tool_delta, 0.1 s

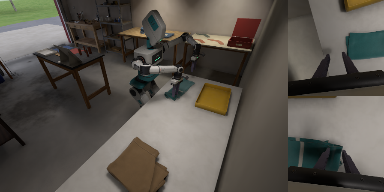R 255 814 1070, -5 100 -8, -69 -9 -72, 46. L 516 755 1432, 0 100 0, -62 0 -78, 46. Base. Camera 872, -3 61 79, 100 5 0

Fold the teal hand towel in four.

R500513491512498496500 L500500500 B500500500
